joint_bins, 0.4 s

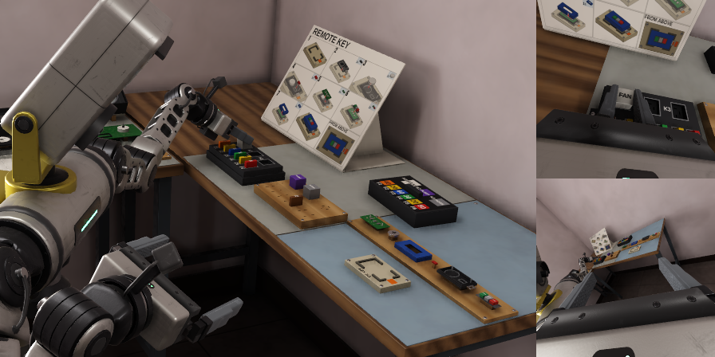R joints 26 48 36 122 -57 89 7, 327 -264 289, 38 91 -15, 83 -41 -37, 110. L joints -5 63 82 46 -127 67 -48, 216 879 59, 67 51 -54, 60 -80 -1, 27. Torso joints 221. Base. Camera 502 -1175 792, -10 92 -37, 99 13 7

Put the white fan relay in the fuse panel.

130 129 125 129 127 126 129 255 131 130 120 108 132 120 118 1 128 128 128 128
